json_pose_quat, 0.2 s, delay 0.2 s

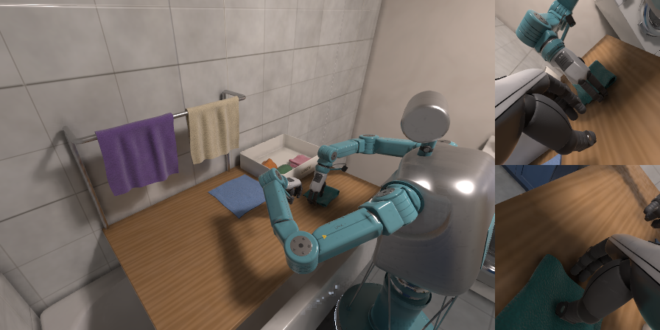R 444 66 21, 1 -20 -98, -7 98 -20, 45, tips 15 17 124, 21 76 126, 4 76 126. L 462 230 102, 2 -24 -97, -8 97 -24, 28, tips 15 -25 124, 21 -68 125, 4 -69 125. Base. Camera -18 922 762, 64 -57 -51, -67 -74 -1
{"right": {"position": [0.444, 0.066, 0.021], "rotation": [0.002, -0.036, 0.994, -0.100], "gripper": 0.045, "thumb": [0.015, 0.017, 0.124], "index": [0.021, 0.076, 0.126], "middle": [0.004, 0.076, 0.126]}, "left": {"position": [0.462, 0.230, 0.102], "rotation": [0.006, -0.039, 0.992, -0.122], "gripper": 0.028, "thumb": [0.015, -0.025, 0.124], "index": [0.021, -0.068, 0.125], "middle": [0.004, -0.069, 0.125]}, "base": [0.000, 0.000, 0.000]}

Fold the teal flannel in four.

{"right": {"position": [0.444, 0.061, 0.021], "rotation": [0.003, -0.036, 0.993, -0.115], "gripper": 0.029, "thumb": [0.015, 0.023, 0.124], "index": [0.021, 0.066, 0.126], "middle": [0.004, 0.068, 0.125]}, "left": {"index": [0.021, -0.069, 0.125], "middle": [0.004, -0.068, 0.125]}}
